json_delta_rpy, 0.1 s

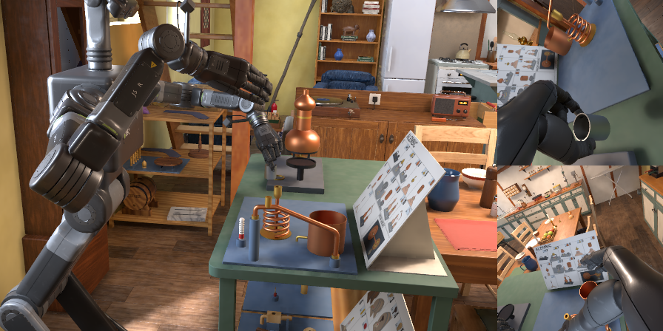R 389 -235 446, 22 83 -52, 96 -27 -1, 96, tips 15 -12 123, 21 106 124, 4 106 125, -13 107 122, -28 104 102. L 458 278 104, 31 5 -95, -27 96 -4, 22, tips 15 -21 124, 15 -69 125, 6 -45 62, -10 -43 56, -22 -42 51. Base. Camera 463 -1359 609, -5 95 -30, 100 6 3

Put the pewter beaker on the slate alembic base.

{"left": {"position": {"x": 5.4, "y": 21.4, "z": -3.3}, "rotation": {"roll": -0.1, "pitch": 0.0, "yaw": 0.6}, "grip": 0.07}}
